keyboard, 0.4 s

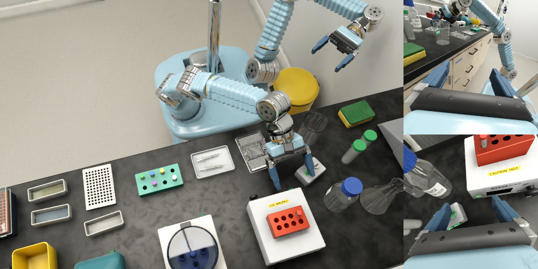R 267 942 351, 33 68 -65, -93 13 -33, 94. L 432 939 785, -75 20 -64, -65 0 76, 94. Camera 1912, 0 89 46, 100 0 0

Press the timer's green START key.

R> r10
